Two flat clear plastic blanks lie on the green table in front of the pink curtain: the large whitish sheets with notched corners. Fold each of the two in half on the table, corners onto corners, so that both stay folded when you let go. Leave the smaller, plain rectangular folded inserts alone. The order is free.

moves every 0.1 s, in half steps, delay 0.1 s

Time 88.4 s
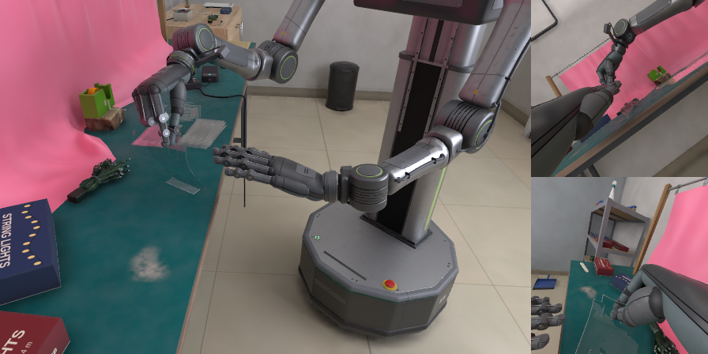C531 R453585429511589457439471426000t518547649i520562650m508553576r488551568l474549562e509571535 L497616423432572514570570482036t566377589i532329615m505317622r479328616l453354601e619586454

R503480503541500470500 L534488480480524469500t501500499
R506478506540500472500 L531494486479524467500
R511476514537500475500 L527500496479526467500t500500499
R520474525531500480500 L524504499477526466500t499500500
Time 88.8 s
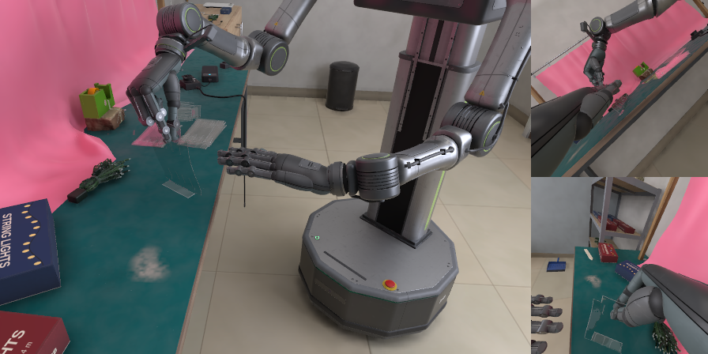C531 R454583430525594476437497422000t518547649i520562650m508553576r488551568l474549562e501562528 L503615420447583513577555466036t567377588i532329615m505317622r479328616l453354601e618584448

R530476541517500489500t500513496 L523506500477526466500
R538482552504500499500 L523506503477526466500
R547490564487500510500 L521506504477526466500
R552498572473500518500 L521506504479524467500
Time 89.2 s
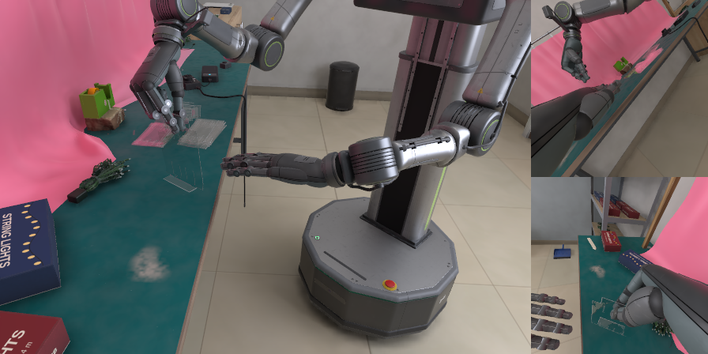C531 R458580436530594484437507423000t518547649i520563650m508553576r488551568l474549562e502564530 L507617420464593509579535449036t566377588i532329615m505317622r479328616l453354601e613581445

R554508574465498524500 L514504503484518476500
R554514571460498528500 L510502501
R551518565459498530500
R548522562459500530500
